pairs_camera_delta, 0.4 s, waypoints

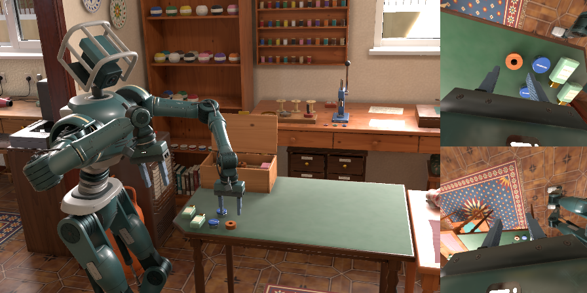R -191 107 1492, 22 93 30, -94 12 33, 49. L 40 248 1906, 5 94 35, -96 -5 27, 57. Base. Camera 1740, -5 -94 -35

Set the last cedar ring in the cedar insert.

R: position x=+0 y=+0 z=+0 rotation rx=+0.1 ry=+0.0 rz=+0.0 | L: position x=+0 y=+22 z=+0 rotation rx=-0.2 ry=+0.1 rz=-0.2 | base forward=+0 left=+0 turn_left=+0.0
